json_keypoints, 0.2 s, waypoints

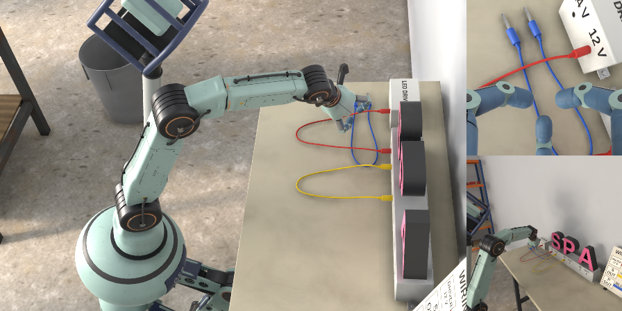R 494 391 935, 26 51 -82, 83 -56 -9, 26, tips 0 -21 133, 18 11 133, -18 10 133. Base. Camera 813 -894 2227, -33 60 -73, 93 35 -14
{"arm": {"points": [462.8, 330.2, 1033.6, 474.8, 403.7, 936.9, 512.4, 378.3, 932.9], "thumb": [0.0, -20.8, 132.8], "index": [17.7, 10.8, 132.9], "middle": [-18.3, 10.1, 132.8]}, "base": [0.0, 0.0, 0.000]}

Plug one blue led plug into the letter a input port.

{"arm": {"points": [463.2, 360.3, 1031.7, 473.2, 440.3, 939.9, 494.7, 404.4, 922.2], "thumb": [0.0, -21.6, 132.8], "index": [17.6, 10.8, 132.9], "middle": [-18.8, 11.2, 132.0]}, "base": [-0.4, -0.1, 0.000]}
